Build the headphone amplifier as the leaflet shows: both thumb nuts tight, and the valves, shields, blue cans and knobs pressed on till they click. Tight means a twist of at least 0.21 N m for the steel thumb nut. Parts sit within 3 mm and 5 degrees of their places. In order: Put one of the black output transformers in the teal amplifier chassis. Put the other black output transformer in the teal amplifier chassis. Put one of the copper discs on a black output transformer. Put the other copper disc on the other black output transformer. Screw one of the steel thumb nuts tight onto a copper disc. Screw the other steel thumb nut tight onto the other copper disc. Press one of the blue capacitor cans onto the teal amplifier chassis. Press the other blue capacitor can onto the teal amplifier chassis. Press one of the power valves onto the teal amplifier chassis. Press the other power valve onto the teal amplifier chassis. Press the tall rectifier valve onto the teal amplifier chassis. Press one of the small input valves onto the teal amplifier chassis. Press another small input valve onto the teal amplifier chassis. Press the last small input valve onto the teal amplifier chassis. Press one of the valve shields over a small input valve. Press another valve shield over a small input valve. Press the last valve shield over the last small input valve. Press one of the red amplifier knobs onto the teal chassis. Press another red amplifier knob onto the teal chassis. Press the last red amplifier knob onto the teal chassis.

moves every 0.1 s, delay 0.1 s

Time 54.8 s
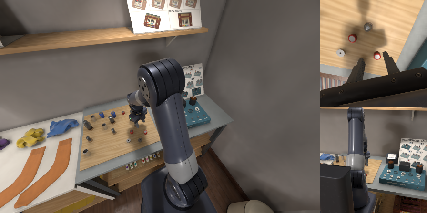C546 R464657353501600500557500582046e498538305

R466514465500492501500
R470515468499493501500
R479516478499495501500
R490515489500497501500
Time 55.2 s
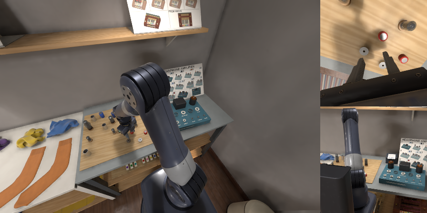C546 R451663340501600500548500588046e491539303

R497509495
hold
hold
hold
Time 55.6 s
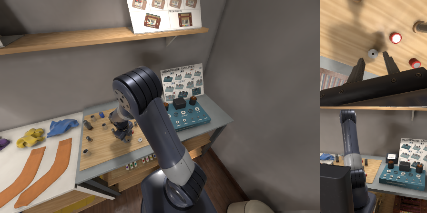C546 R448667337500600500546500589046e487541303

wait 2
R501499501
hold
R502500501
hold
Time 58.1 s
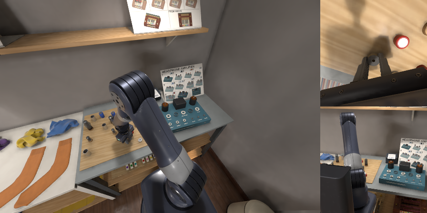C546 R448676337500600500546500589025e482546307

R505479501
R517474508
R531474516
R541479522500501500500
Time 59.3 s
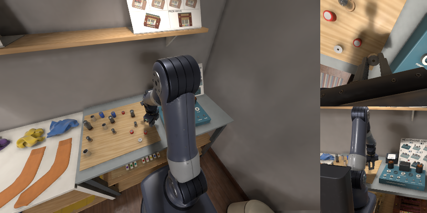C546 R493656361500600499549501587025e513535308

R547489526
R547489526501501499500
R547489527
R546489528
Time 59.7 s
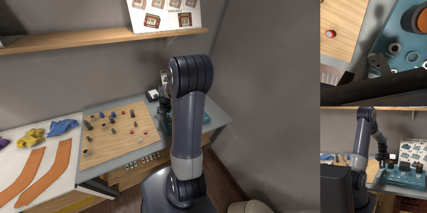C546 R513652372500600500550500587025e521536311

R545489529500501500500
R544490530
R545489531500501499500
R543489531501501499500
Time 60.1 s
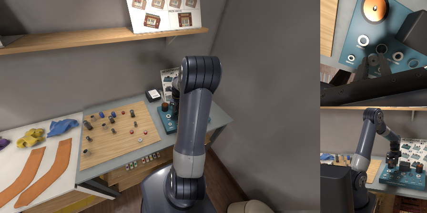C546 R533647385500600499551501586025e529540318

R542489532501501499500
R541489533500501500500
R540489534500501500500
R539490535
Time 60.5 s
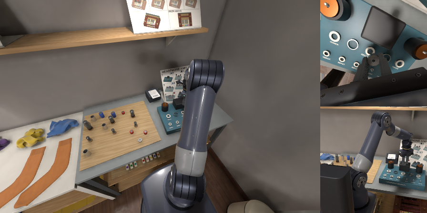C546 R551642400500600499552501585025e537547327

R538490536501501499500
R535495535
R531502532500501500500
R520510521
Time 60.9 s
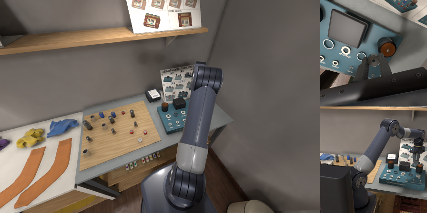C546 R567640415500600499553501585025e545561339

R508515509
R502509502
hold
R500499499
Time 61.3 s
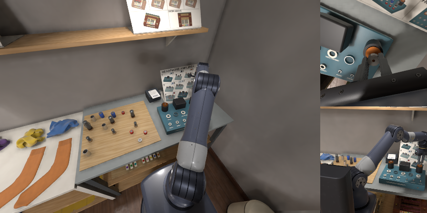C546 R571644419500600499553501585025e546565342

hold
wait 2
R499499498
hold
R499498498
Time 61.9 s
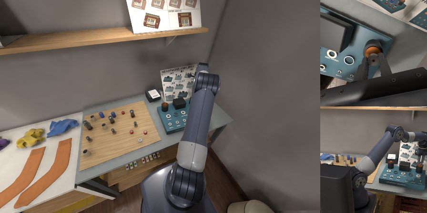C546 R571644419500600499553501585025e546564341

hold
hold
hold
R500501499
R499503499
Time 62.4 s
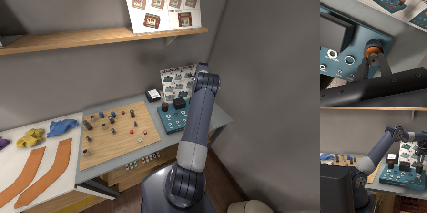C546 R571645419500600499553501585025e546564341

R499504499
R500504499
R500505499
R500505499
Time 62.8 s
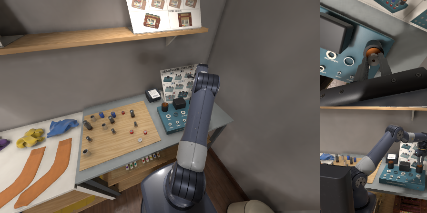C546 R570647419500600499553501585025e546565342

R500504499
R500503499
hold
R500499499
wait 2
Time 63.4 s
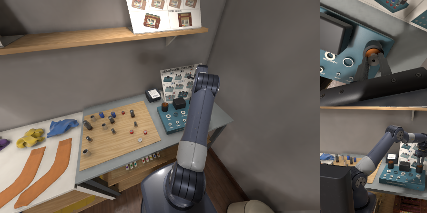C546 R570648419500600499553501585025e546565342

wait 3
R499499499500521500500
R499499499500542500500
R500499499500549500500
R500499499500550500500
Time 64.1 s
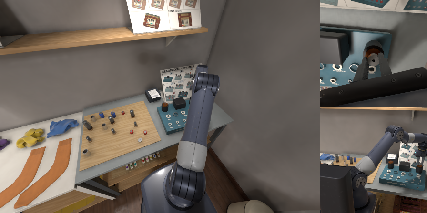C546 R570648419500600499587500548025e546565342

R500499499500550500500
R500499499500549500500
R500499499500550500500
R500499499500550500500
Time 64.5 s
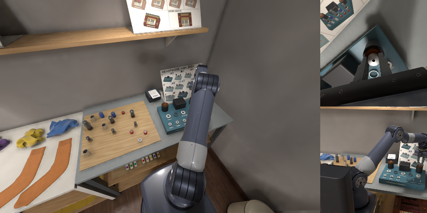C546 R570648419500600499599500484025e546565342

R500499499500550500500
R500499499500550500500
R500499499500550500500
R500499499500550500500
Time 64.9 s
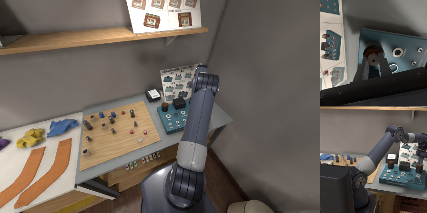C546 R570648419500600499553499415025e546565342

R500499499500550500500
R500499499500550500500
R500499499500550500500
R500499499500550500500
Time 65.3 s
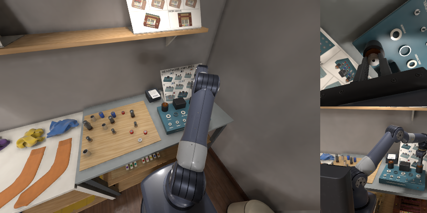C546 R570648419500600499490499401025e546565342

R500499499500550500500
R500499499500550500500
R500499499500550500500
R500499499500550500500
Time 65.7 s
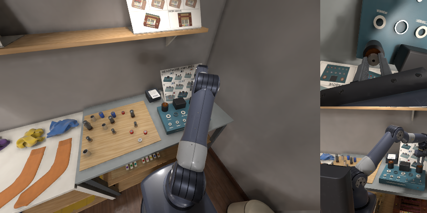C546 R570648419500600499418500442025e546565342

R500499499500550500500
R500499499500547500500
R500499499500529500500
hold
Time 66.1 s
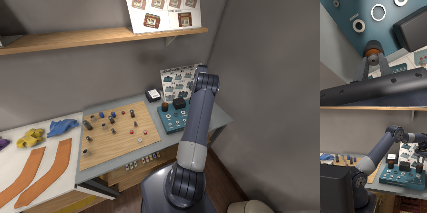C546 R570648419500600499400500501025e546565342

hold
R500499499500500500500
R500499499500500500510
hold
hold
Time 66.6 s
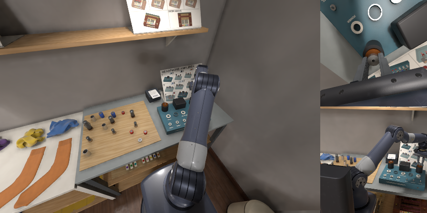C546 R570648419500600499400500502029e546565342

hold
R499500499500497500500
R499500499500478500500
R500499499500457500500
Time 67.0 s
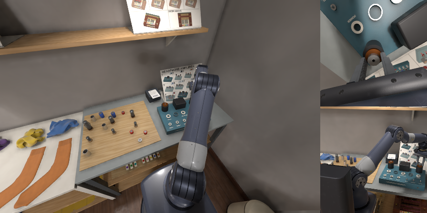C546 R570648419500600499400500496035e546565342

R500499498501447500500
R500499498501446500500
R500499499500446500500
R500499500500445500500
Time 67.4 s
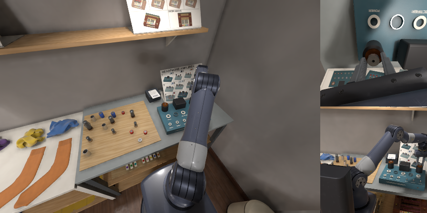C546 R570648419500600500432500427035e546565342

R500499499500446500500
R500499498500446500500
R500499499500446500500
R500499499500446500500
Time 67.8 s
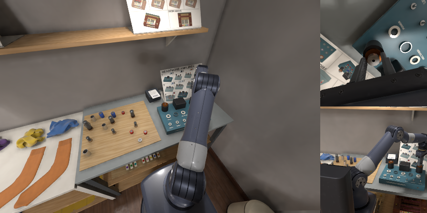C546 R570648419500600500498500400035e546565342

R499499499500447499500
R499499499500446499500
R500499499500446500500
R500499499500446500500
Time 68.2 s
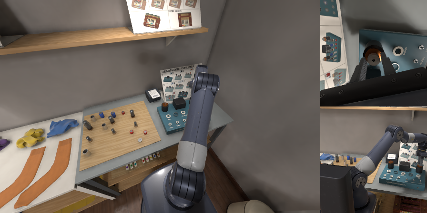C546 R570648419501600500578499438035e546565342

R500499499500446500500
R500499499500445500500
R500500499500445500500
R500499499500446500500
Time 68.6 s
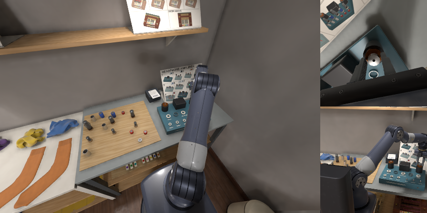C546 R570648419500600500599500515035e546565342

R500499499500446500500
R500499499500446500500
R500499499500446499500
R500499499500445499500
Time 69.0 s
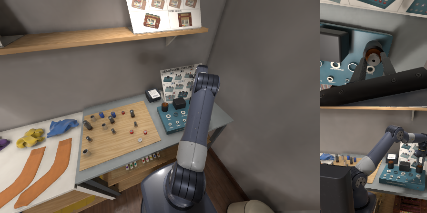C546 R570648419500600500557500582035e546565342

R499499499500445500500
R499499499500446500500
R500499499500446500500
R500499499500446500500
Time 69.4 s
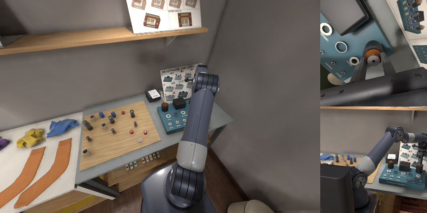C546 R570648419500600499477501597035e546565342

R500500499500446500500
R500499499500449500500
R500499499500469500500
R500499499501489500500
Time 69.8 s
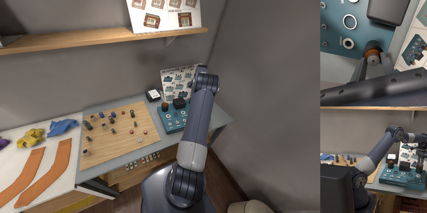C546 R570648419500600499417501555035e546565342

hold
R500499499500500500482
hold
hold
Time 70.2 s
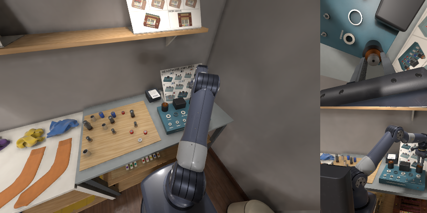C546 R570648419500600499415501552028e546565342

hold
R499499499500504500500
R499499499500523500500
R499499499500543500500
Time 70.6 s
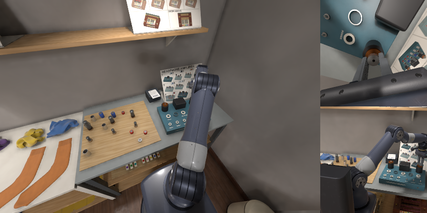C546 R570648419500600499419501558027e546565342

R499499499500552500500
R499499499500554500500
R499499499500554500500
R499499499501555500500
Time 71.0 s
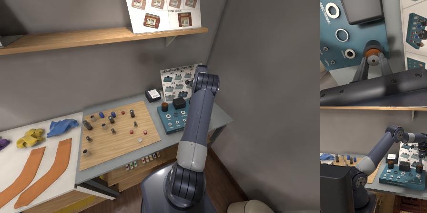C546 R570648419500600499483501598027e546565342

R499499499501555500500
R499499499500555500500
R499499499500554501500
R499499499501554501500
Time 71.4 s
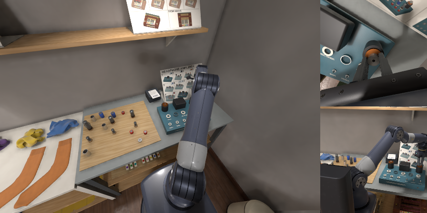C546 R570648419501600499561500579027e546565342

R499499499500555500500
R499499499500554500500
R499499499501554500500
R499499499501554500500
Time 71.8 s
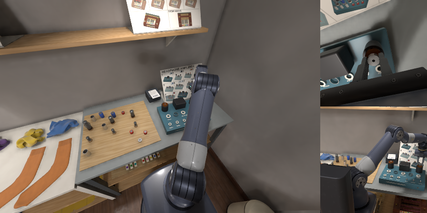C546 R570648419501600499598500519027e546565342

R499499499500554501500
R499499499500554501500
R499499499500554500500
R499499499500555500500
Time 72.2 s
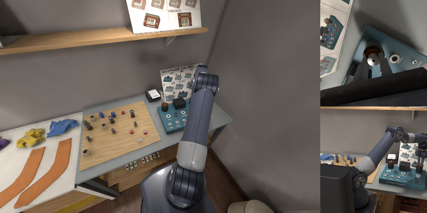C546 R570648419500600499575499434027e546565342

R499499499501554500500
R499499499501554500500
R499499499500554500500
R499499499500555501500
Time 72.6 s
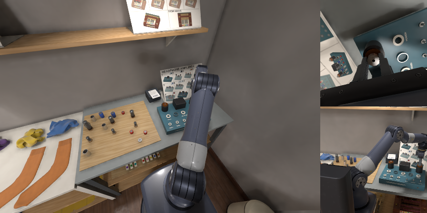C546 R570648419501600500512500401027e546565342

R500499499501554500500
R500499499501554500500
R500499498500555500500
R500499498500554500500
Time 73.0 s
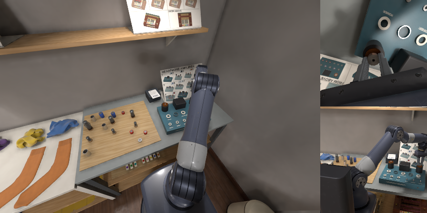C546 R570648419500600499428500431025e546565342

R500499498501554500500
R500499498501550500500
R500499498500531500500
R499499498500511500500
